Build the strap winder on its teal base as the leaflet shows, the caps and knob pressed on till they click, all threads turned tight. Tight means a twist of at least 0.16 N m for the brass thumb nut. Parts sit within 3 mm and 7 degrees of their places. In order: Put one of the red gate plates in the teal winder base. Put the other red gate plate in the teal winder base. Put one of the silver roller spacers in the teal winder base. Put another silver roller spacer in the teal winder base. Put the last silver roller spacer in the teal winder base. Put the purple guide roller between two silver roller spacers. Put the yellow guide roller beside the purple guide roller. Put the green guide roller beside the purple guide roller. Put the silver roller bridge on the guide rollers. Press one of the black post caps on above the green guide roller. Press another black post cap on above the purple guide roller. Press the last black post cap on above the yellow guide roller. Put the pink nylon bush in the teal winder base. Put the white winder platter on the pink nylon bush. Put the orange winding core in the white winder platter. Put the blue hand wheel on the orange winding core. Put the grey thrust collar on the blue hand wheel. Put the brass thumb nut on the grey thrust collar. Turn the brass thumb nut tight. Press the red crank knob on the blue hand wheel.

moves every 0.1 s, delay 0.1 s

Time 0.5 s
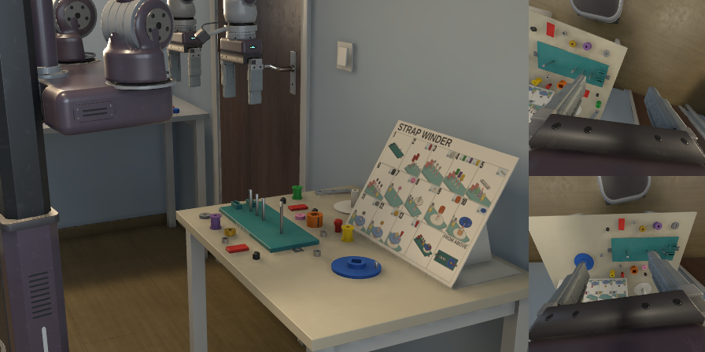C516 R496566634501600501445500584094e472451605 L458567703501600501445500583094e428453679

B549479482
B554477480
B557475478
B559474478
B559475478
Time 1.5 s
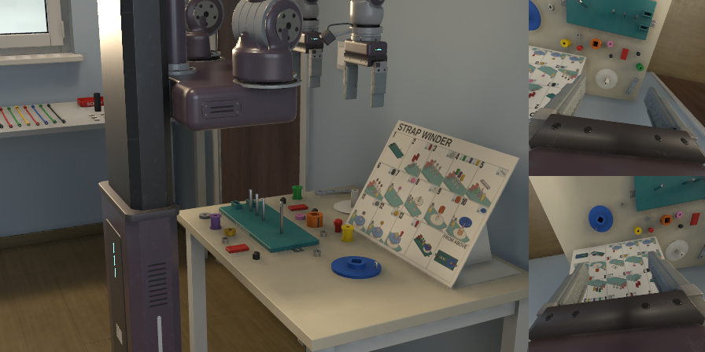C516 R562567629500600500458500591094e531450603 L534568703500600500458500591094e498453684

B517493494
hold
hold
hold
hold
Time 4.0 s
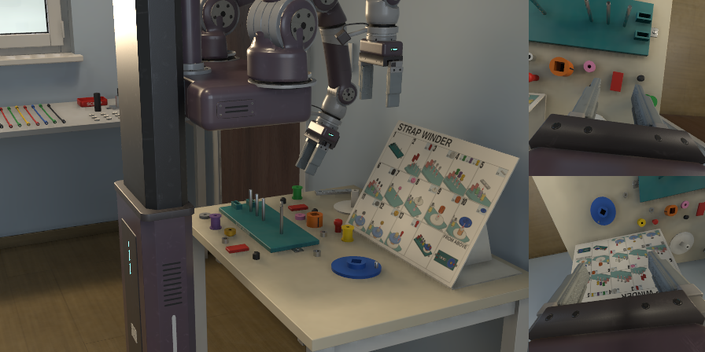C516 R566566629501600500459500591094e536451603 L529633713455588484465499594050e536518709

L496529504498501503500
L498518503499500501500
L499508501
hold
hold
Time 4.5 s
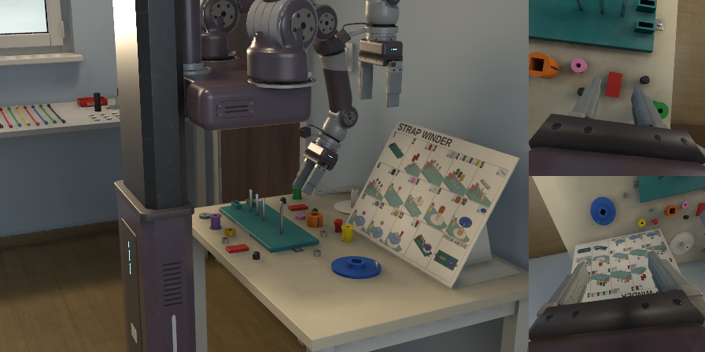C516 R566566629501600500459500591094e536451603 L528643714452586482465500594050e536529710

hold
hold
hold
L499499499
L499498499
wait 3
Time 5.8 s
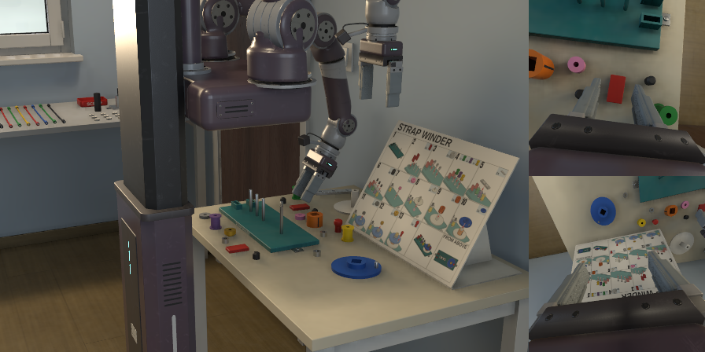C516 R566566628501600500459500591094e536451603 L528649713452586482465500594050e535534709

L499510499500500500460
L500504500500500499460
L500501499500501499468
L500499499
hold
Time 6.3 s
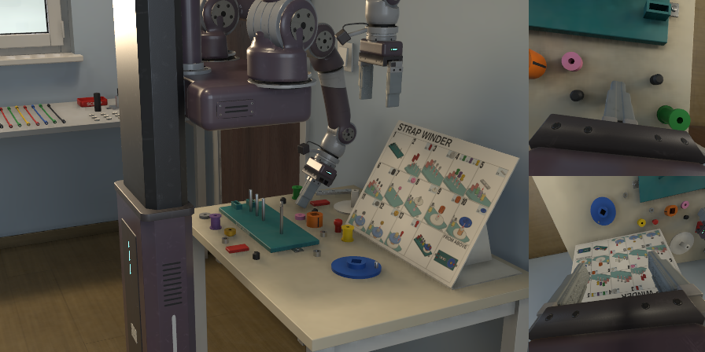C516 R566566629501600500459500591094e536451603 L528654713452586482466501594000e534540709

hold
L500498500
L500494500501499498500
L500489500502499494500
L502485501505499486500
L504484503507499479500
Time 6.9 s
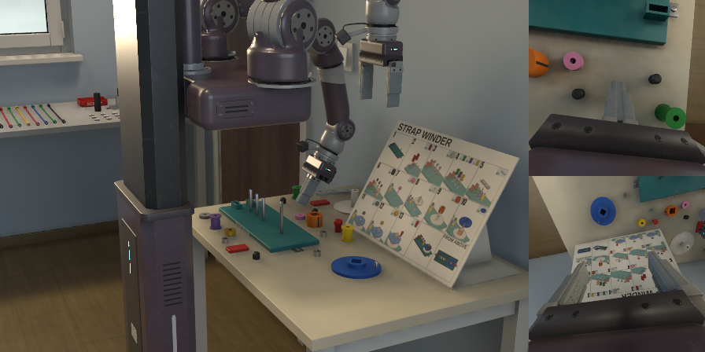C516 R566566629501600500459500591094e536451603 L528651713456588483465501594000e535536709

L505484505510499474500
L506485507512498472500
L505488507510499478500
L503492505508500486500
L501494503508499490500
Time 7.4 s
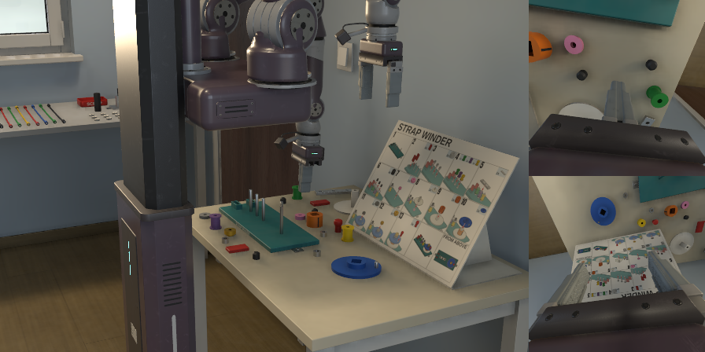C516 R566566629500600500459500591094e536451603 L531644716498600499463500593000e525517710

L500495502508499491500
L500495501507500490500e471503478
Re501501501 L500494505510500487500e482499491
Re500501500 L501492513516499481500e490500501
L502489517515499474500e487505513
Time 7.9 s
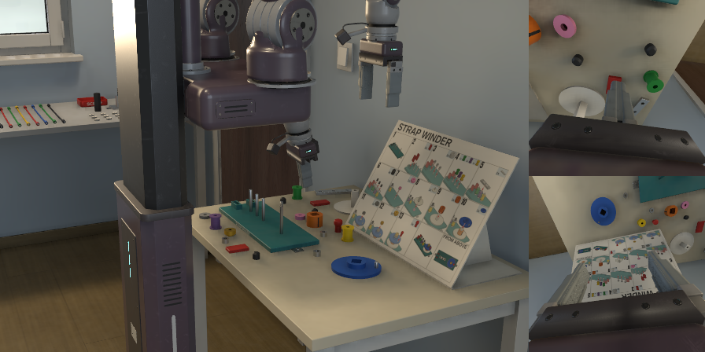C516 R566566628500600500459500591094e536451603 L533641719520597516462493592000e508518699

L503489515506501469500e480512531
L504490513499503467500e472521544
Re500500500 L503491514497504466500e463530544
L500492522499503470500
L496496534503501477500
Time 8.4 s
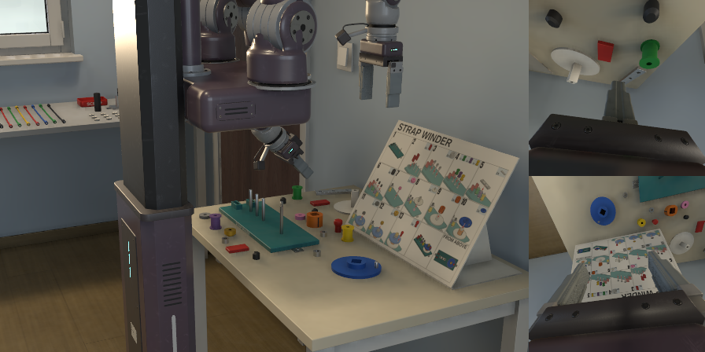C516 R566566629501600501459500591094e536451603 L535635729567570525462504592000e496526715

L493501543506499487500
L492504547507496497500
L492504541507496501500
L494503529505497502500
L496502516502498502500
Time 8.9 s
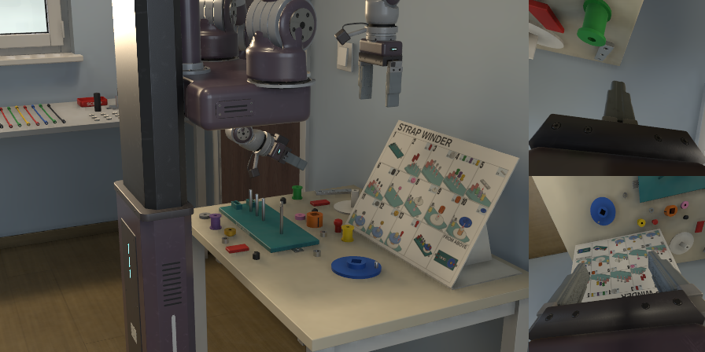C516 R566566629501600500459500591094e536451603 L532635752580551533461503592000e483538724

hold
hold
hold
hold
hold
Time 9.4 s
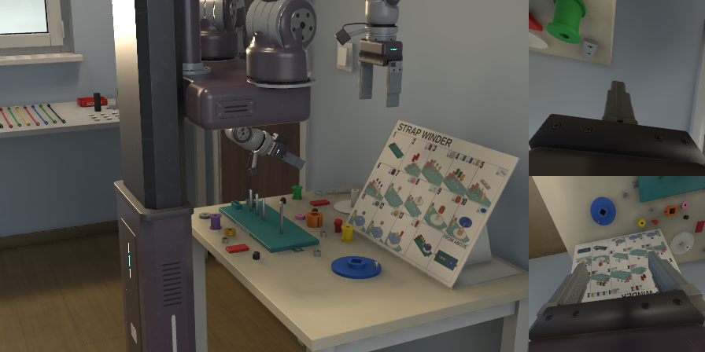C516 R566566629501600500459500591094e536451603 L531636756578552535459500591000e483538724

hold
L500499498
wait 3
L501500493500500501540
L504501485500500502540
L508503475499501503540
L510505466497501506500
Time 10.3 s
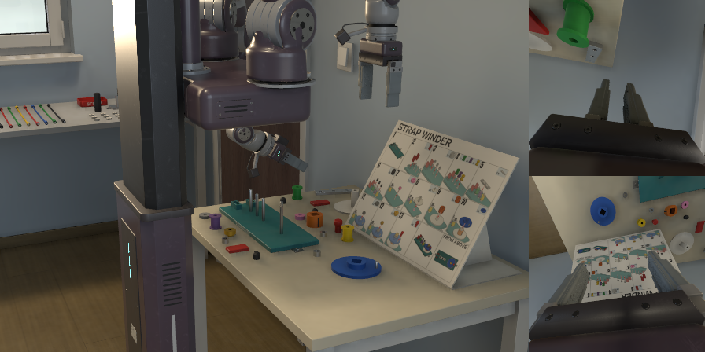C516 R566566629501600500459500591094e536451603 L532637753577553535459500591039e485538723

L512507457496502509500
L514508451496503511500
L513507454496503510500
L511505461497502507500
L508504472498501504500
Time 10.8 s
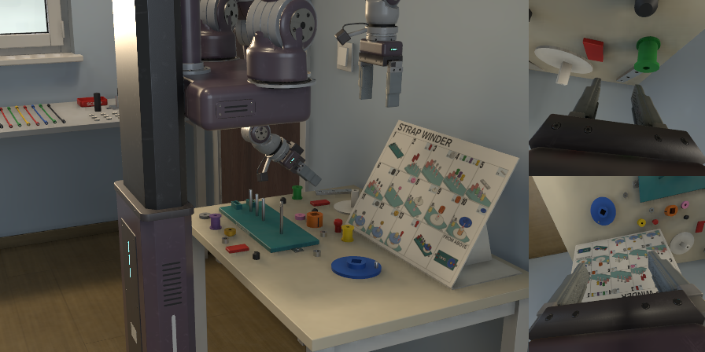C516 R566566629501600500459500591094e536451603 L539641731569567528462500593050e499533714

L505502483499501502500
L501501491
hold
hold
L500499500
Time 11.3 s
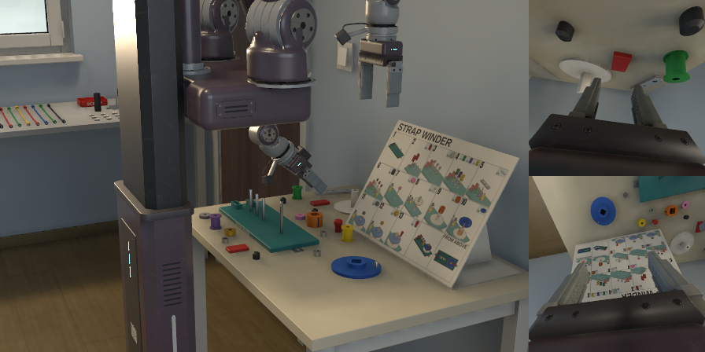C516 R566566629501600500459500591094e536451603 L541643722566571526464500593050e504533709

hold
hold
L500501499499500503500
L499504498498500506500
L499509498497500507500
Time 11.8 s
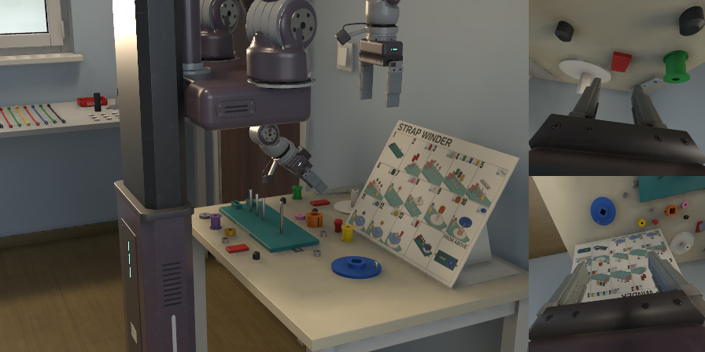C516 R566566629501600500459500591094e536451603 L541643722564573525464500593050e506532709

L500514499497500507500
L499516499498500505500
L499516499
L499512499
L499507499500500500460
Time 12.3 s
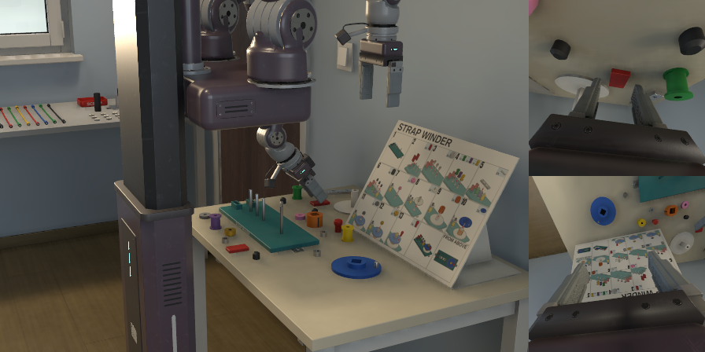C516 R566566629501600500459500591094e536451603 L541652722558579522464500593050e508538709

L499502499501500500460
L499500499501500500468
hold
hold
Le504500504
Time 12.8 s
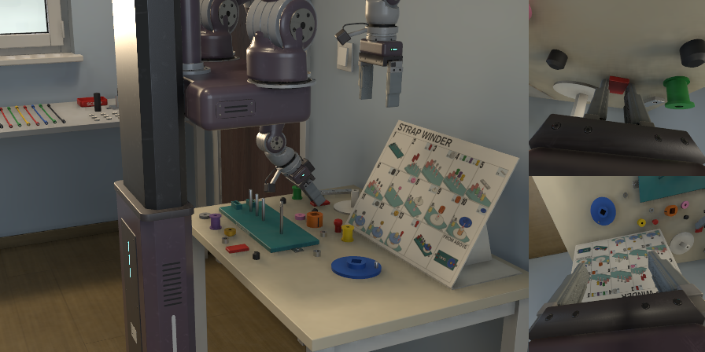C516 R566566629501600500459500591094e536451603 L541653722558579523464500593027e508538709

Le510500510
Re498500498 Le513501515
Re500499500 Le514502515
Re501498501 Le513502514
Re501499501 L500499500500500500500e512502513
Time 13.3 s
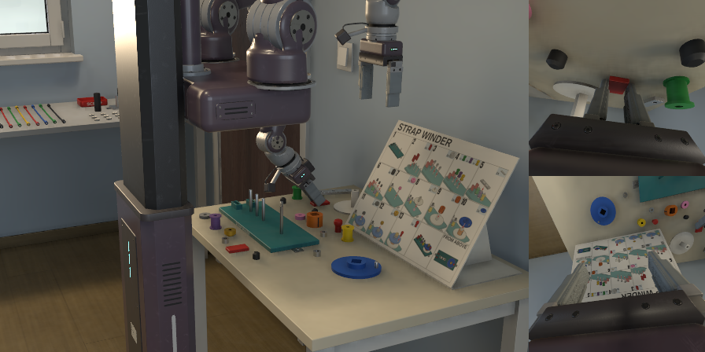C516 R566566629501600500459500591094e536451603 L541653722557579523464500593027e514539716

Le512502512
Re500499500 Le510503511
L499497499500499500500
Re501499500 L499492499499497501500e510493503
L498488499498492504500
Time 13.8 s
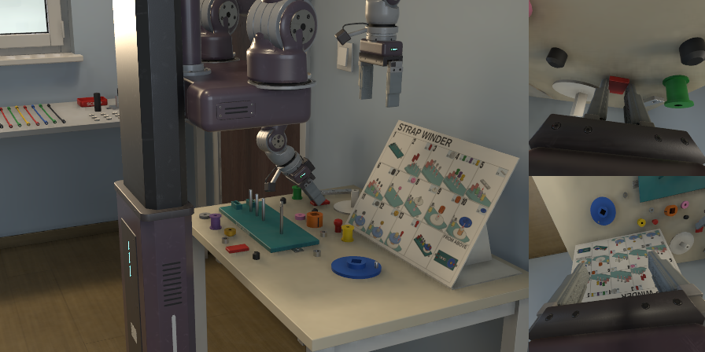C516 R566566629501600500459500591094e536451603 L541652722557579523463500593027e518540720

L496486499497484507500
L493486499495478509500
L490486498493473511500
L489487497491471511500
L488489495489470510500
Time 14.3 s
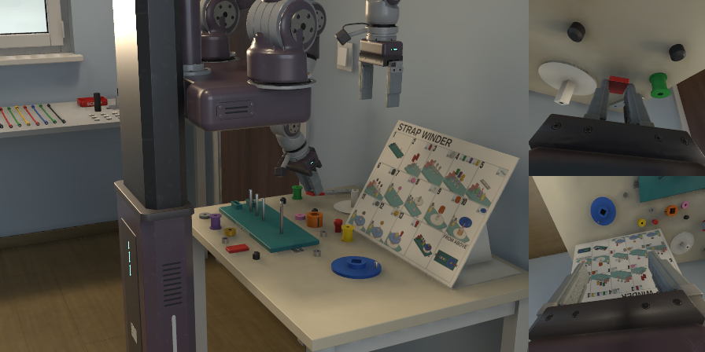C516 R566566628501600500459500591094e536450603 L538645722533589531431500572027e529528713

L488491494488470509500
L488491493487470508500
L488492492486470506500
L489492492486470504500
L489493491485470503500
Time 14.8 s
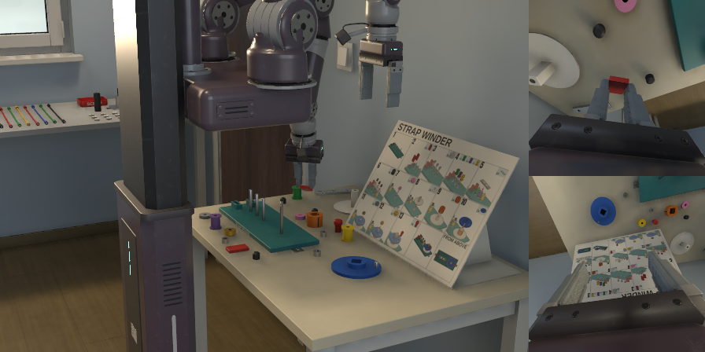C516 R566566628501600500459500591094e536450603 L531641718505598519403501524027e533516710

L491493491485471501500
L491494492486472500500e485493515
Re502500501 L492495494488475499500e491496520
L493495495490478498500
L494495494490477496500
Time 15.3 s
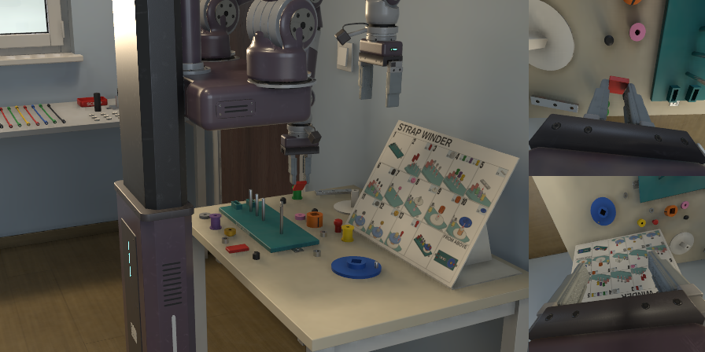C516 R566566628500600500459500591094e537450604 L527638714502600494404500473027e528511717

L494495492488473494500
L493495491487470492500
L494494492488470491500
L494494492490470490500
L495494493491470488500
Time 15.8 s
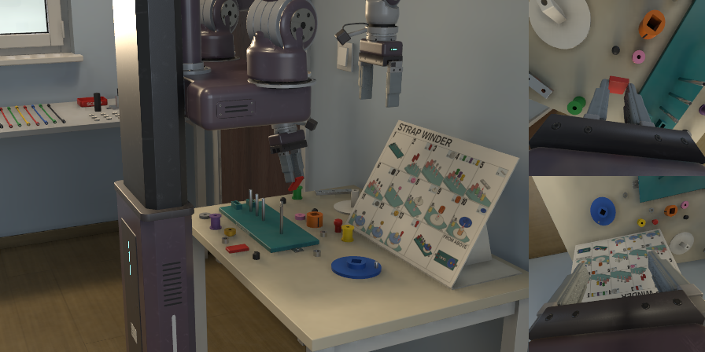C516 R566566629501600500459500591094e536450604 L524635711523595478431500428027e518511731

L495493495492470487500
L494493496494471487500
L493494496495471486500
L493493496497470485500
L492492496499470485500
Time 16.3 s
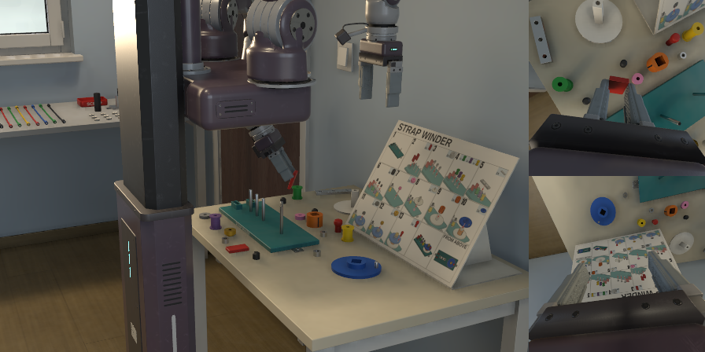C516 R566566629501600500459500591094e537450604 L521632709556582489481500402027e499520741

L491492497501471486500
L490492497502472486500
L489492497503475487500
L490493497503480490500
L492495497503487494500
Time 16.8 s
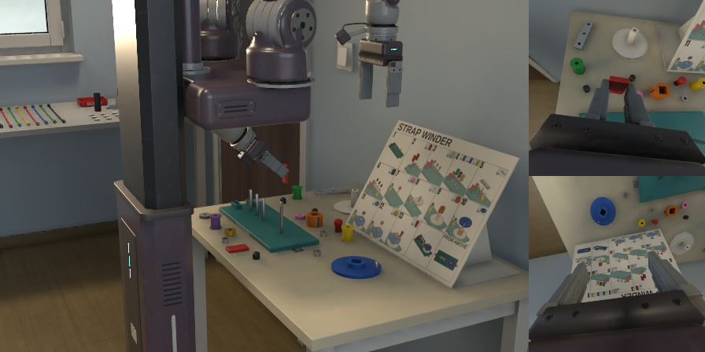C516 R566566629501600500459500591094e537450604 L515628708572565524532500405027e477539741

L495497498502492497500
hold
hold
hold
hold
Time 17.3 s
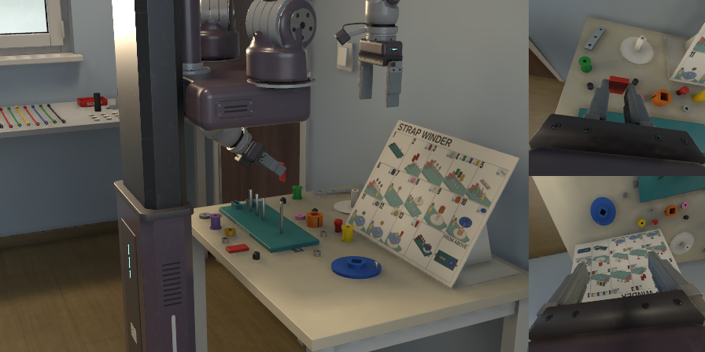C516 R566566629501600500459500591094e537450604 L513627707571562533542500409027e470545739

B501504500
B502516502
B504528504
B504531504
B503524503
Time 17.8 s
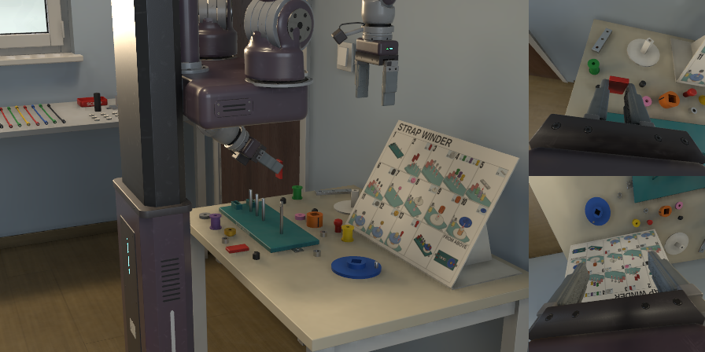C516 R564566636500600501459499591094e535450610 L511626715571562534542501409027e468545745

hold
hold
L502496491501500500500
hold
hold
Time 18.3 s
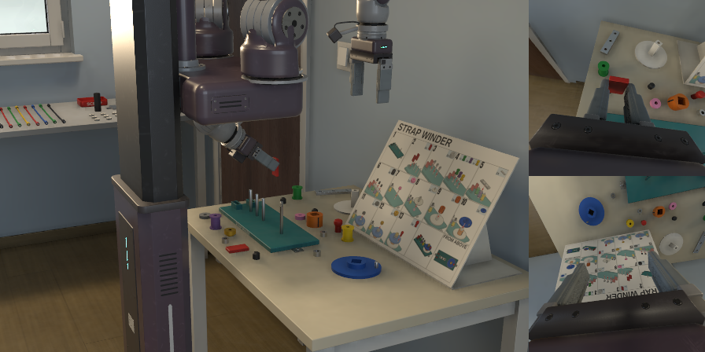C516 R563566640500600501459499591094e533450616 L509626718571562534542501409027e465546751

hold
hold
hold
hold
hold
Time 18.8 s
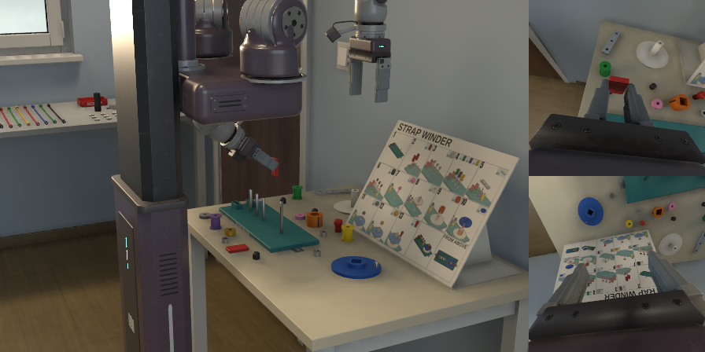C516 R562566642501600500458500591094e533450616 L509627720571562533542500409027e464545751

L495501497
L488503494
L480506489
L475509486
L474512483500501499500
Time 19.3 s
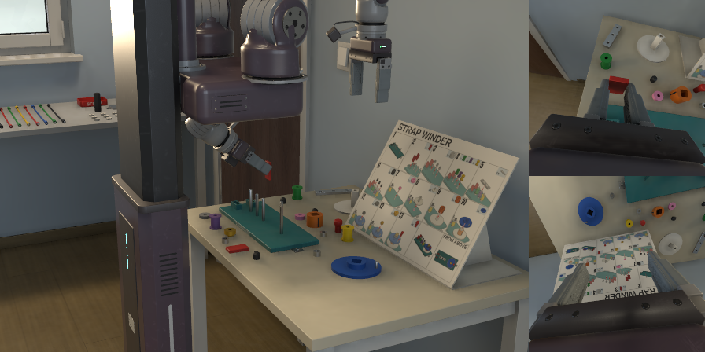C516 R562566642500600500458500591094e533450616 L502629717571562534543500410027e446548746

L475514484
L484514489499502500500
L493512495
L498508499
L500503500500500501500
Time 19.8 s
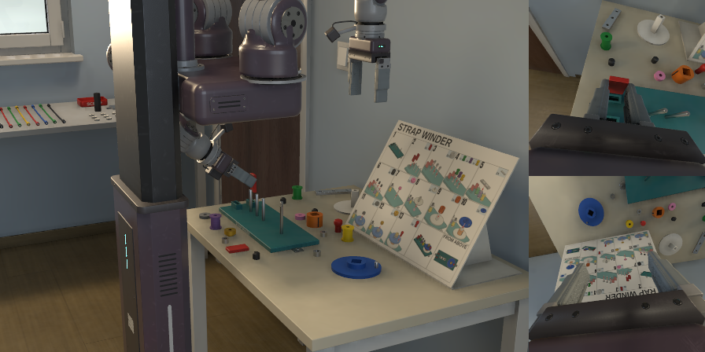C516 R562566641501600500458500591094e533450616 L493636711572561533541500409027e413552722

hold
hold
hold
hold
L501499500
